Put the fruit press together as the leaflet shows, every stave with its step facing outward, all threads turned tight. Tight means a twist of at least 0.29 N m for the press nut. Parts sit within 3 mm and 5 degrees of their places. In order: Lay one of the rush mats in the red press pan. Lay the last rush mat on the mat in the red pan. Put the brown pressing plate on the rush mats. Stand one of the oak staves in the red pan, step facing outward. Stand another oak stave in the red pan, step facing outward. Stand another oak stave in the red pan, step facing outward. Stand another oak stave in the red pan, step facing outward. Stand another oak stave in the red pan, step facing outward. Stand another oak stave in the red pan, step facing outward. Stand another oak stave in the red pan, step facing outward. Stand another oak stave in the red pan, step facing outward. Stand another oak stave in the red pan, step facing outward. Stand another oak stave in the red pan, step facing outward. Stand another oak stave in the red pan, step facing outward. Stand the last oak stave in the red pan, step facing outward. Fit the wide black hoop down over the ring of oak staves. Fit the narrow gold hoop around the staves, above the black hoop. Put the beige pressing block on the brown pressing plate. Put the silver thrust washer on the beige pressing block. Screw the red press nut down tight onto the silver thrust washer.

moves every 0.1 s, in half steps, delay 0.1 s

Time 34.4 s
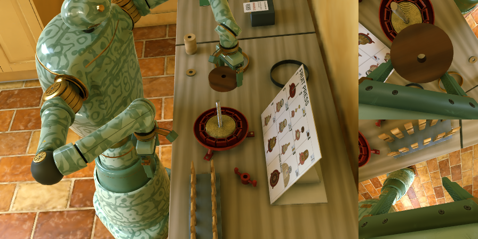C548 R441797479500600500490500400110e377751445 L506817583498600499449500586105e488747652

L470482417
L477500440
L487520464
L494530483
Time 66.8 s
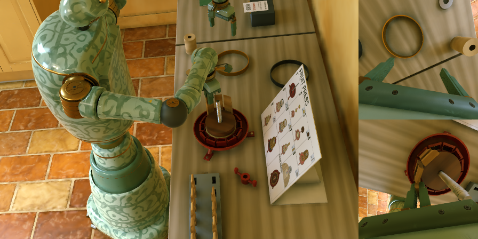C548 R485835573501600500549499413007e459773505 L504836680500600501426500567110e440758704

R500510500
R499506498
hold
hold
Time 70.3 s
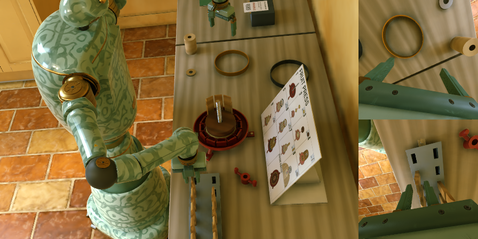C548 R466845490500600500600500500028e410767449 L504836680500600501426500567110e440758704

hold
hold
R500498500499500498472
hold
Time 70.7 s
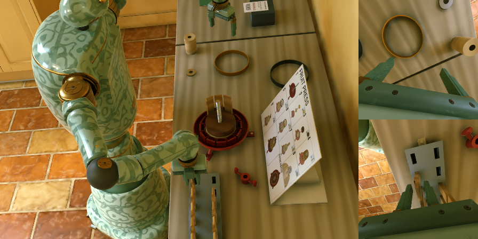C548 R466847489501600500600499500028e410767449 L504836680500600501426500567110e440758704

hold
hold
hold
R500480500
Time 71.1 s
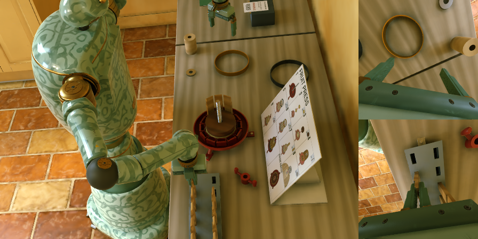C548 R466847489501600500600499500007e410767449 L504836680500600501426500567110e440758704

R500454500
R499438503500504500500
R501434506500508500500
R512438521501522502500
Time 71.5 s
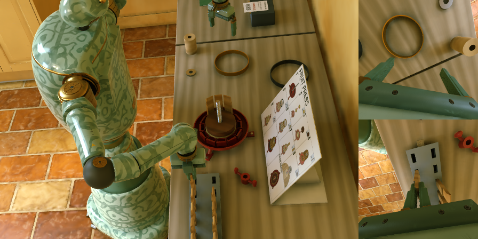C548 R466837490501600500600499498007e408765448 L504836680500600501426500567110e440758704

R528444542500540504500
R546454566500564504500e576480532
R561464588497586504500
R567474599497598504500
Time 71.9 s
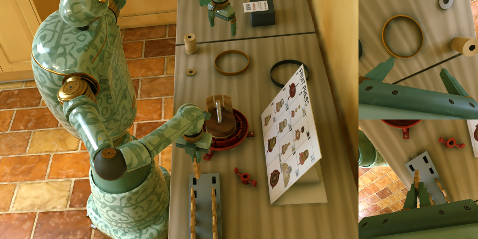C548 R475825503498600499588501453007e423760455 L504836680500600501426500567110e440758704

R564484598497602504500
R561490592497602504500
R560492591495602503500
R560492591493602504500
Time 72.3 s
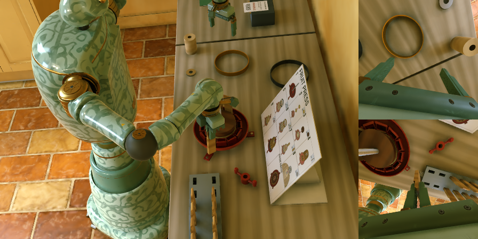C548 R488822525495600499531501405007e442762471 L504836680500600501426500567110e440758704

R560492591493602504500
R563494592493602504500
R564496593490600503500
R566502597490598503500
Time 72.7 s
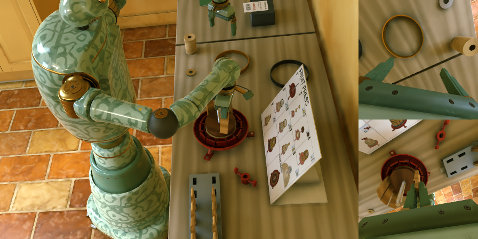C548 R500821543491600499465496406007e453764487 L504836680500600501426500567110e440758704

R567510599489592501500
R555522580491572500500
R536532556495548498500
R511536532497528499500
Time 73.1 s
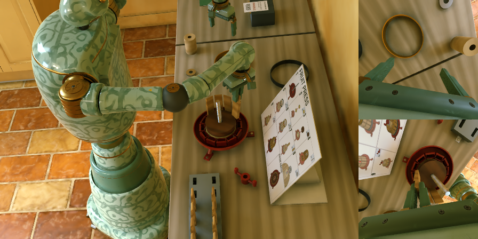C548 R512825564489599498416490446007e461768519 L504836681500600501426500567110e440758704

R492536520
R489524510
R495508503
hold
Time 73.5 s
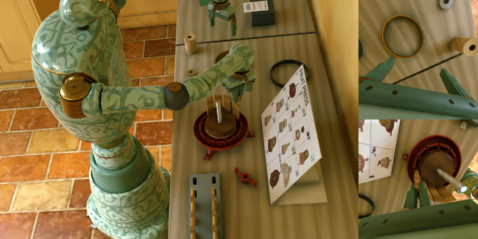C548 R511830567489599498414490450007e460771521 L504836680500600500426500567110e440758704

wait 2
R499502498500502500500
R498508496
R501508497
R505504497502500499500
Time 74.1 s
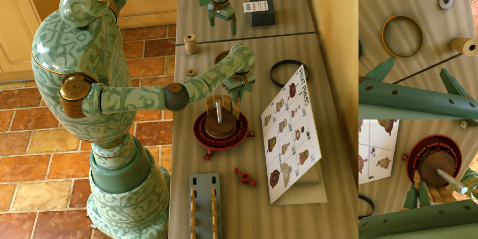C548 R511831566489599498413490451007e460772521 L504836680500600500426500567110e440758704

R504504496501500497500
R499504498501500493500
R495502498499500489500
R492502497498500487500
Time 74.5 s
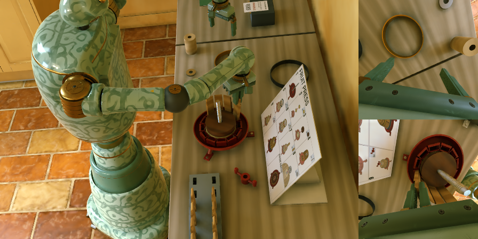C548 R511832566491600500413492451007e460773519 L504836680500600500426500567110e440758704

R492502497499500489500
R493504499498500492500
R493504499498500492500
R493504499498500492500
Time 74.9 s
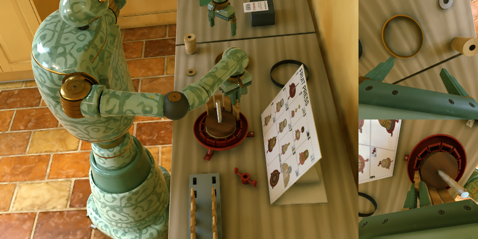C548 R509832566498600500413498451007e460774514 L504836680500600500426500567110e440758704

R495506498
R497508499
R497510499
R497510499
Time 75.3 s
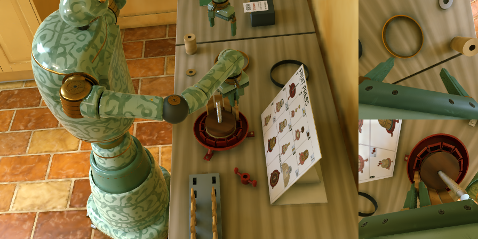C548 R508834566502600500413501451007e459775511 L504836680500600500426500567110e440758704

R497512499
R497512499
R498508501
hold
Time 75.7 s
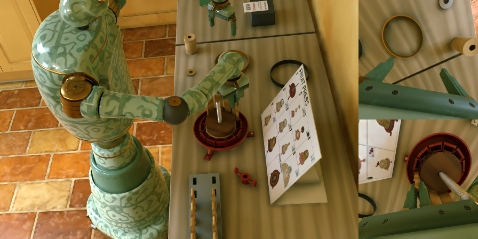C548 R508836566502600500413502451007e459777512 L504836680500600500426500567110e440758704

hold
hold
R500500500500500500500
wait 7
R500500500500500500518
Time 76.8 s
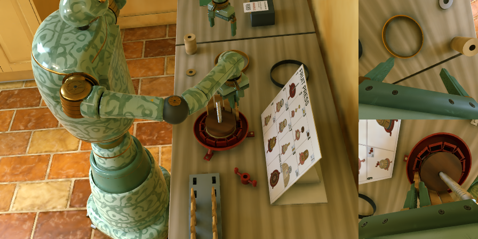C548 R508836566502600499413501451007e459777512 L504836680500600500426500567110e440758704

hold
hold
hold
R497492499
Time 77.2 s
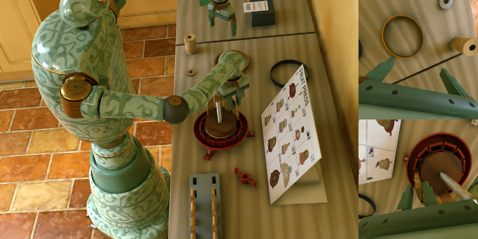C548 R508837566502600499413501451025e459777512 L504836680500600501426500567110e440758704

R497470499
R498450496499498498500
R494444487499490498500
R490450471500476500503
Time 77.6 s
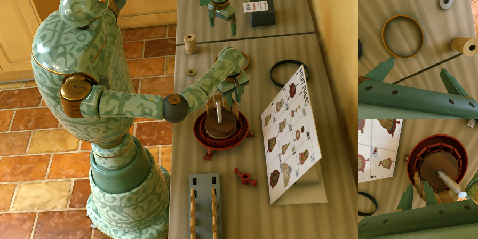C548 R508831566503600499413502450025e459773511 L504836680500600500426500567110e440758704

R482462440501458502500
R472476411501440502500
R467490392498420501500
R464502382498406501500
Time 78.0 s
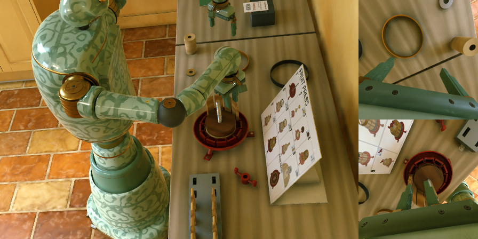C548 R505823554502600499432501427028e457767498 L504836680500600500426500567110e440758704

R462510383499400503500
R464512386499398503500
R464514391498398501500
R464514391500398500500
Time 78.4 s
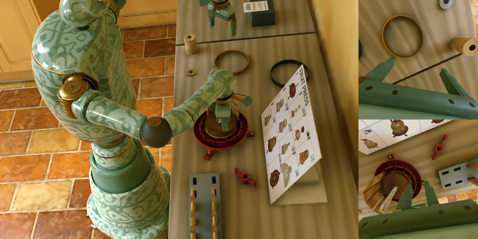C548 R498824529502600499498499400028e446763477 L504836680500600500426500567110e440758704

R464514391500398500500
R466516390498398501500
R466520385498398501500
R465522384498400501500
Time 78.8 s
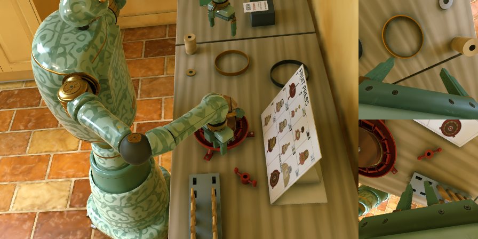C548 R491828504502600499568498426028e432761462 L504836680500600500426500567110e440758704

R464530386499410503500
R467538401501424502500
R477544431500446500500
R488550461498466501500
